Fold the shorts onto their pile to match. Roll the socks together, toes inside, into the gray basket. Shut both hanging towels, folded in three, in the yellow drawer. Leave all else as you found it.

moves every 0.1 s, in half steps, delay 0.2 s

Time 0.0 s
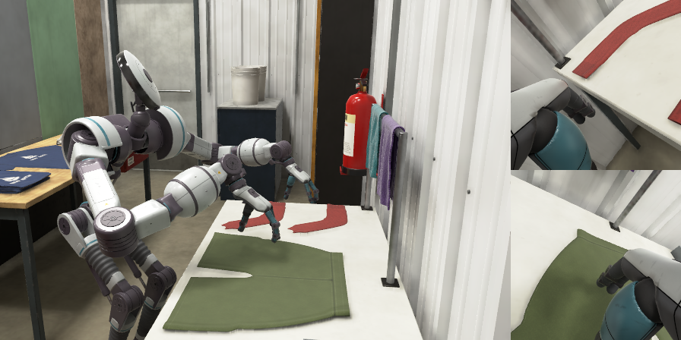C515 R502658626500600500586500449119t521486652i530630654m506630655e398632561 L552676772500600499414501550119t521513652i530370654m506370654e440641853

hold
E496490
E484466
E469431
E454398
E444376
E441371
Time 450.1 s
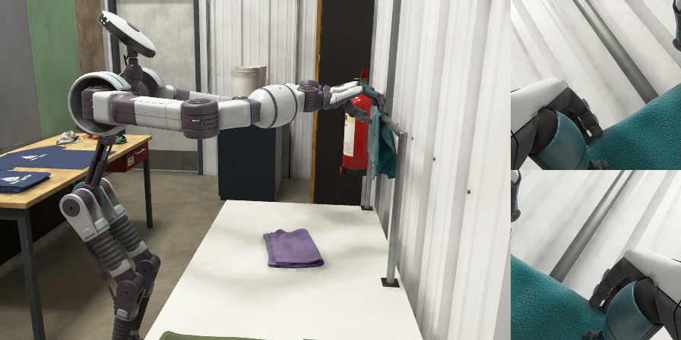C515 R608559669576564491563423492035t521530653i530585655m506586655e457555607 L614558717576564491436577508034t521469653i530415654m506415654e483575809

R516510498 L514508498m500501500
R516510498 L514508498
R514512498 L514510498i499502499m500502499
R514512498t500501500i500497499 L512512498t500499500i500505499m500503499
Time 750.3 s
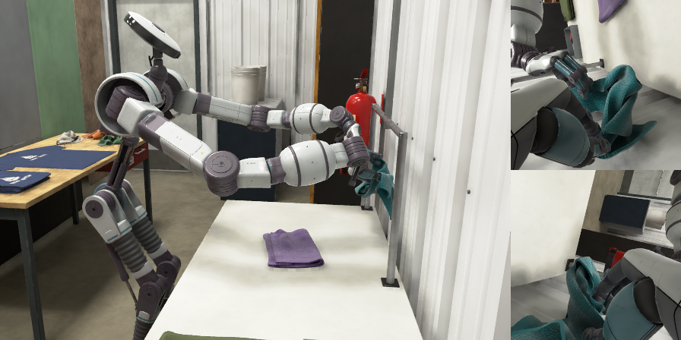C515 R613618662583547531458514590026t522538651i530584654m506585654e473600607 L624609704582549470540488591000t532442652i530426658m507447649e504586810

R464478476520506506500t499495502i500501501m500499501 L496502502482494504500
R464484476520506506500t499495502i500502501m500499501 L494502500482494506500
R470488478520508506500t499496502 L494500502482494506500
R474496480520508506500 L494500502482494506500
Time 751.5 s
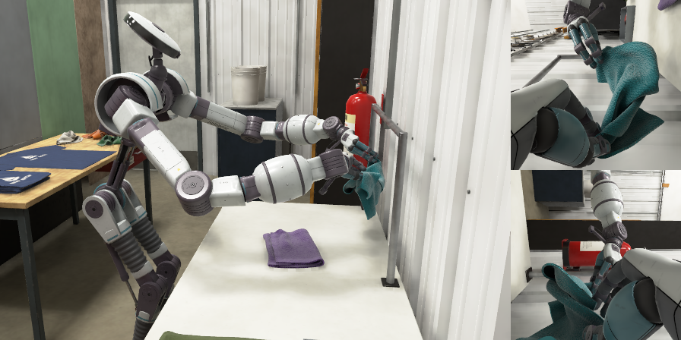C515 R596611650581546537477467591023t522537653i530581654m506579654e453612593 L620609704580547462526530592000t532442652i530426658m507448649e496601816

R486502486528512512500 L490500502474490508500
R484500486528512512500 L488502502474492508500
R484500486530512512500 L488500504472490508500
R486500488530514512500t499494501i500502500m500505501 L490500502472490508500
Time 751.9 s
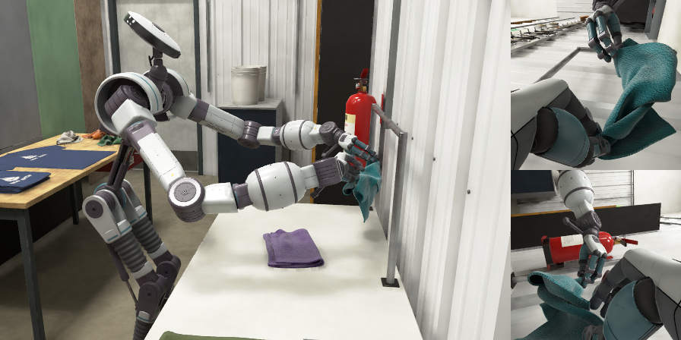C515 R593611647580546539488449585024t522537653i530582655m506579654e447617591 L618609704579545459518547586000t532442652i530426658m507448649e492607817

R486500488530514514500t500491501i500506500m500509501 L488502500472490510500
R486500488530514514500m500508500e468532504 L488500502472490512500
R484500488532514514500 L488498502470490512500
R482500490532514514500t500498500 L488500502470490514500
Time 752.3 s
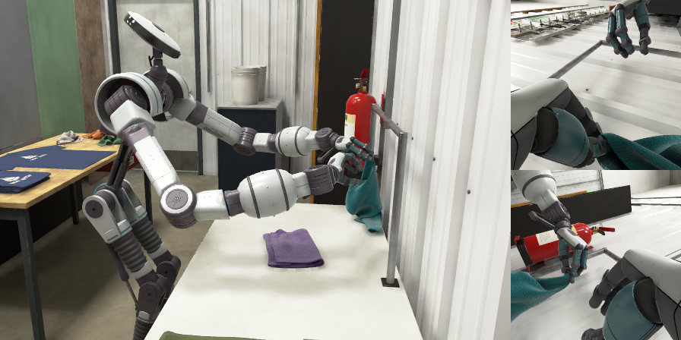C515 R590611645579546541502432573035t521531653i530586655m506586655e441622591 L616609705579542456509564577000t532442652i530426658m507448649e487616816

R480498490532516514500 L488500502470490514500
R480498488534516514500 L488496504470490514500
R476500490534512516500 L488500502470490514500
R478498492532510514500 L490498502472490514500
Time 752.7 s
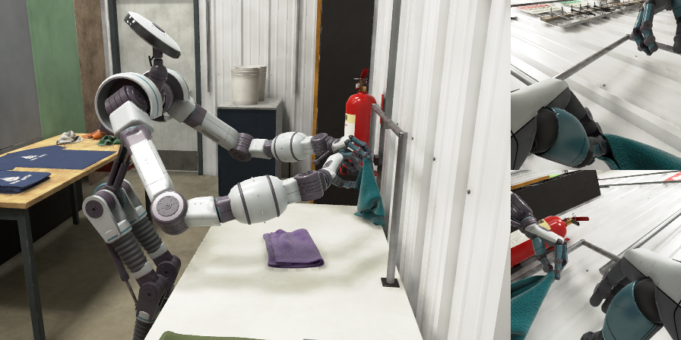C515 R586611642578545543517418555040t522528653i530588655m506588654e434628590 L613608705578541452497578562000t531442652i530426658m507448649e482623815

R486498494520506508500 L494498500
hold
hold
L500502500498500500500
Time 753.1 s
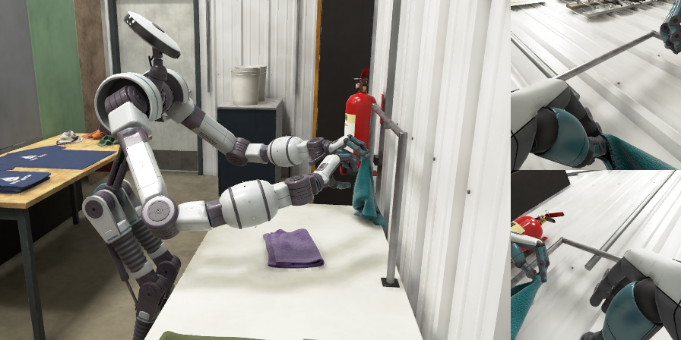C515 R582610641577543546526411538040t522528653i530588655m506588654e426631589 L611608706577539450488586549000t531442652i530426658m507448649e478629814

hold
hold
hold
hold
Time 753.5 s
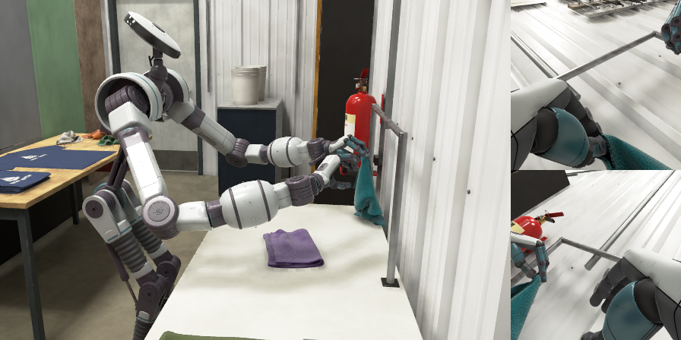C515 R583611641577543546526411538040t522528653i530588655m506588654e426632589 L611608706577539450488587549000t531442652i530426658m507448649e478630813

hold
R498498502
R496496500
hold
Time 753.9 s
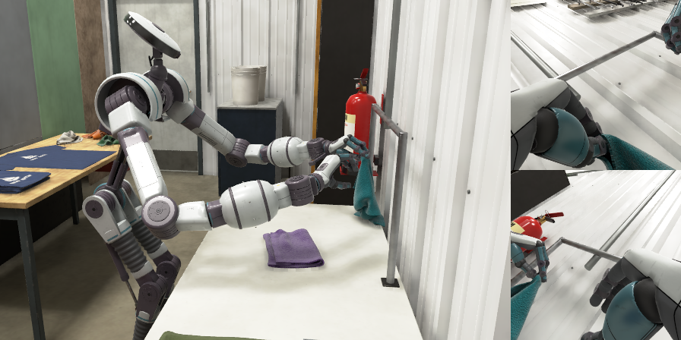C515 R583611641577543546526411538040t522528653i530588655m506588654e426632589 L611608706577539450488587549000t531442652i530426658m507448649e478630813

hold
hold
hold
R490498496514502508500 L494498502488496506500
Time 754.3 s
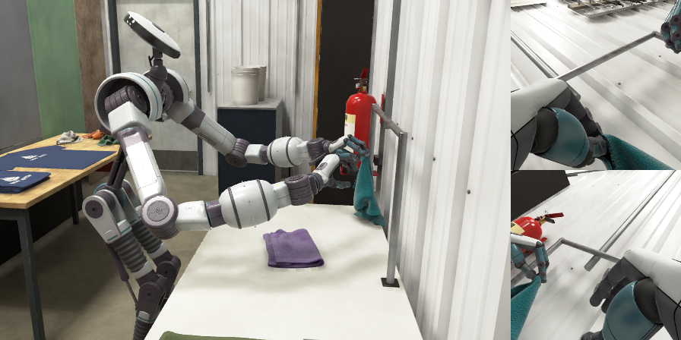C515 R582610641577543546526411538040t522528653i530588655m506588654e426631589 L611608706577539450488587549000t531442652i530426658m507448649e478630813

R480496492528506516500 L488496504476492514500
R472496490534510518500 L484498504470490516500
R470492490534510518500 L484492506470488516500
R470496490534508518500 L482498504470488516500
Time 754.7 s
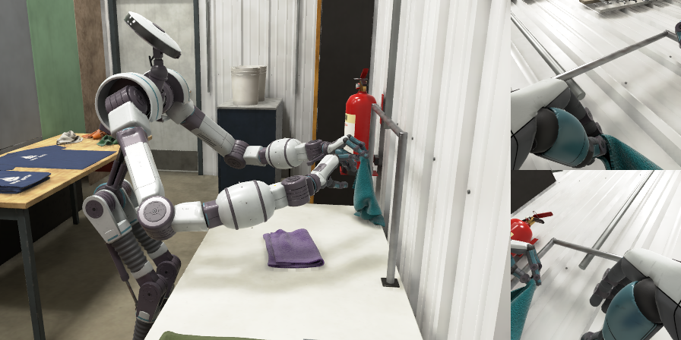C515 R580610640575543550534410527040t522528653i530588655m506588654e423632588 L610608706576539448481590539000t531442652i530426658m507448649e476632813

R470494490534508516500 L484492506470488514500
R470496494534508516500 L480494502474488516500e484512506
R470494494534510518500 L478484504476488518500e500486532
R472490496532508518500 L474470506478486520500e513462550
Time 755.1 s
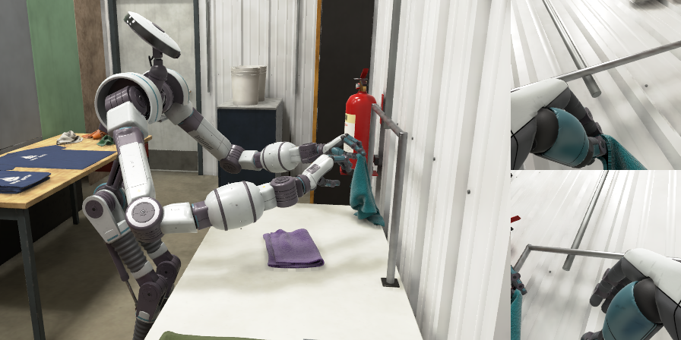C515 R573609638573540555546411503040t522528653i530588655m506588654e415631584 L607607707577536447469593518000t530442652i530426658m507448649e471637811

R470494496532508516500 L470468506482486522500e517456550
R472494496530508516500 L468454508484484524500
R472496498530508516500 L466450508484484524500
R472492500530508516500 L464444506484486522500
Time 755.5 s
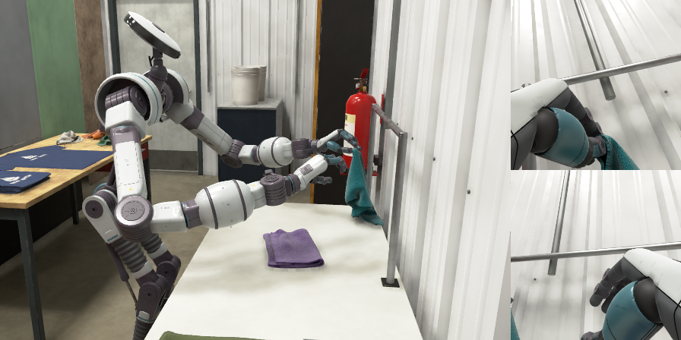C515 R567607637572535560556419480040t522528653i530588655m506588654e408629579 L601601708576539448455589501000t530442652i530426658m507448649e472632818

R472496502528508516500 L464446504486488522500e518468516
R474494502526506516500 L464444506490488520500e522466514
R476492502524502518500 L466444504494490518500e522466510
R476496504524500518500 L466448502502494512500e522462514
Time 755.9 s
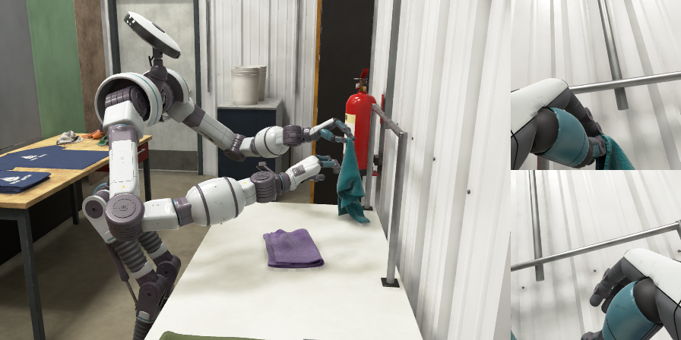C515 R562606637572531562563432462040t522528653i530588655m506588654e402626575 L594590710574545451442580487000t530442652i530426658m507447649e475625824

R476492502522500518500 L468444502510498508500
R476498502522500518500 L466448504516500506500
R478492504520500518500 L466446504516500506500
R478496506520500518500 L466448504516500506500
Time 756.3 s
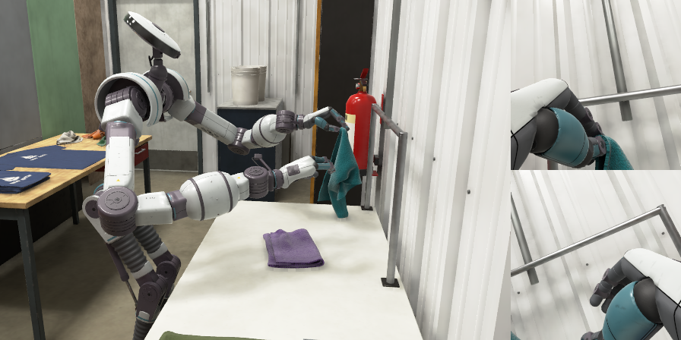C515 R557605638568529567570448451040t522528653i530588655m506588654e398619569 L587580711572552455436576486000t530442652i530426658m507447649e480618827

R480492504520500516500e492454472 L468448504516502506500e524444518
R478496504518500516500e490458476 L468450502514502506500e524444516
R480494504518500516500e490462478 L468448502514502504500e524448512
R480496506518500516500 L468450502514500504500e522452506
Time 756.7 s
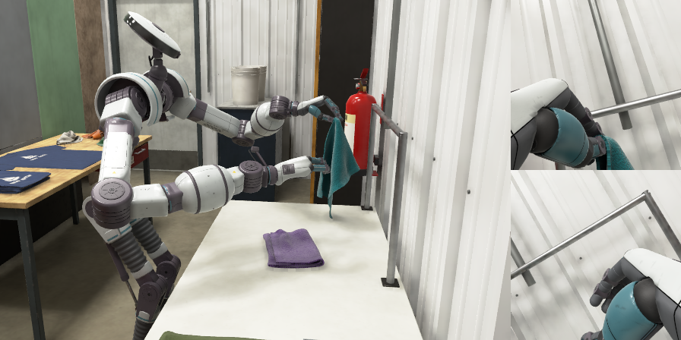C515 R552603639565527571575465445040t522528653i530588655m506588654e396611564 L580570712570559461434575495000t530442652i530426658m507447649e484608830

R480494506516500514500 L468448502512500504500
R480492504516500512500 L470450502512500506500
R480496504516500514500 L470452502512502506500
R482496504516500514500 L470452502512502504500
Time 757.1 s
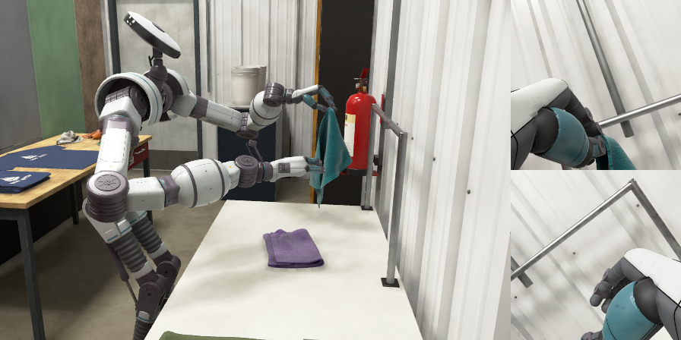C515 R548602640562525574578479441040t522528653i530588655m506588654e394604560 L573560712569564466432573501000t530442652i530426658m507447649e489598832

R482494508514498512500 L470450502512502504500e520450500
R482498508514500512500 L470452502512500504500e520448498
R484496506514500512500 L472452502510500504500
R488496504 L480470500506500504500
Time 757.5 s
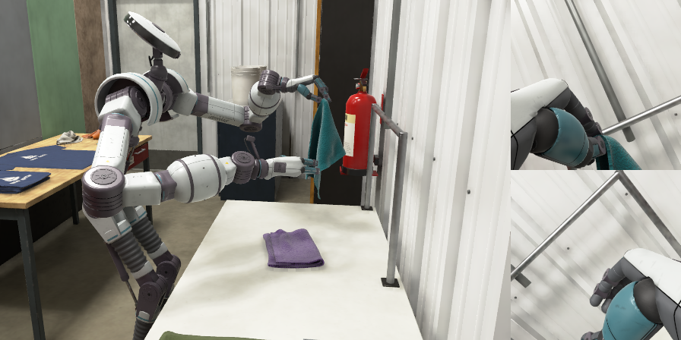C515 R544601641560522577580493440040t522528653i530588655m506588654e392600558 L567551713566569471430571508000t530442652i530426658m507447649e492590832

R496500500
hold
hold
hold
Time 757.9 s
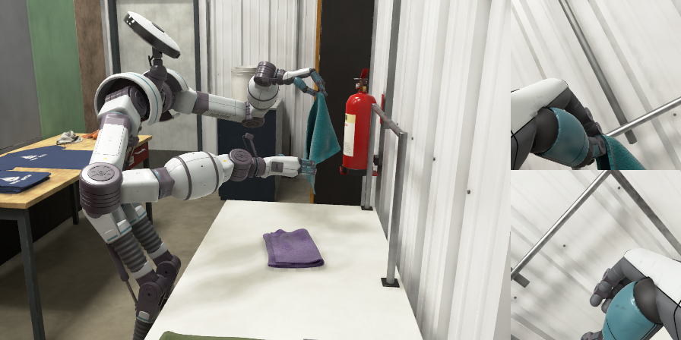C515 R542601642559521578580500440040t522528653i530588655m506588654e391597557 L564546713565571474429569511000t530442652i530426658m507447649e495583831

hold
L498498500
R498498500 L498496500
hold
